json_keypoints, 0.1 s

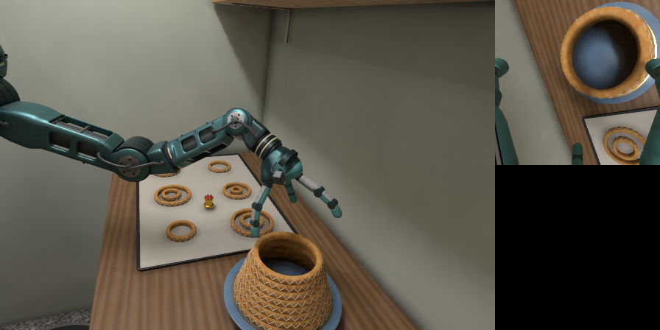R 491 -577 198, 7 -43 -90, -11 89 -44, 148, tips 0 -100 142, 86 50 142, -86 50 142. Base. Camera -3 -859 583, 68 60 -43, 68 -73 7
{"arm": {"points": [483.0, -524.9, 305.3, 500.9, -651.9, 234.5, 481.6, -502.4, 160.6], "thumb": [0.0, -100.4, 142.2], "index": [86.1, 49.7, 142.4], "middle": [-86.1, 49.7, 142.2]}, "base": [0.0, 0.0, 0.000]}

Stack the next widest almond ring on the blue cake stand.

{"arm": {"points": [510.8, -483.7, 284.4, 528.0, -610.4, 212.9, 508.1, -460.7, 139.8], "thumb": [0.0, -100.3, 142.1], "index": [86.6, 50.1, 143.0], "middle": [-85.7, 50.2, 142.8]}}
